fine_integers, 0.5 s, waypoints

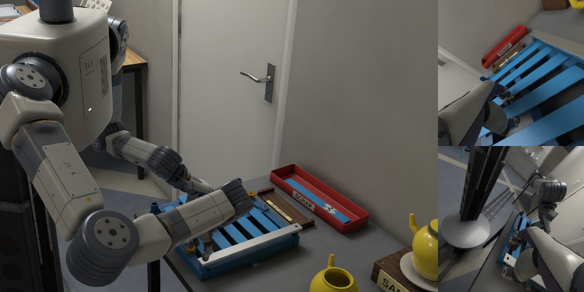R 398 -91 883, 1 0 -100, -66 75 0, 40, tips 15 19 124, 24 74 126, 6 75 126, -10 40 66, -22 39 60. L 353 145 808, 0 0 -100, -74 -67 0, 27, tips 15 -26 124, 24 -67 125, 6 -68 125, -10 -43 56, -22 -42 51. Base. Camera 569 -1024 1663, -13 88 -47, 98 17 5
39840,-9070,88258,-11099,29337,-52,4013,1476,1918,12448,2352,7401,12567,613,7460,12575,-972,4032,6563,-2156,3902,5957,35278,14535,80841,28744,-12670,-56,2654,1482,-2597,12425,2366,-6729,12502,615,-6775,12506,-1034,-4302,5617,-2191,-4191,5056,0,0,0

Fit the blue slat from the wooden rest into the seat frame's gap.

39876,-9070,88271,-11099,29337,-54,4040,1497,1914,12458,2326,7351,12568,607,7410,12577,-976,4017,6582,-2139,3915,5892,35446,14354,80533,28740,-12671,-52,1146,1734,-4867,11711,2253,-5564,12137,616,-5687,12038,-1069,-4250,5586,-2152,-4190,5047,-4,2,-1
